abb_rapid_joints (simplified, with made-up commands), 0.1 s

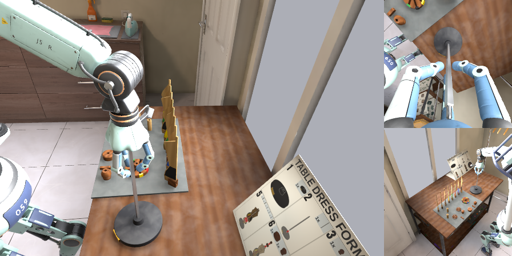R joints 11 10 95 2 65 45, 449 -87 264, 0 0 -100, 54 -84 0, 20, tips 0 -18 146, 16 9 146, -16 9 147. Torso joints 226. Base. Camera 554 -508 717, 8 79 -61, 100 -4 7
MoveAbsJ [11.3,10.1,95.4,2.3,64.7,45.0], v10, fine, tool0;
g_MoveTo 20.0;
Set_thumb [0.0,-17.9,146.4];
Set_index [15.7,8.6,146.3];
Set_middle [-16.0,8.7,146.5];
Set_torso [225.7];
Set_base [0.0,0.0,0.0];

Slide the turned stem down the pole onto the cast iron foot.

MoveAbsJ [11.4,9.2,93.7,2.3,67.4,45.0], v80, fine, tool0;
g_MoveTo 27.1;
Set_thumb [0.0,-23.9,146.4];
Set_index [20.7,12.6,146.3];
Set_middle [-21.0,11.7,146.5];
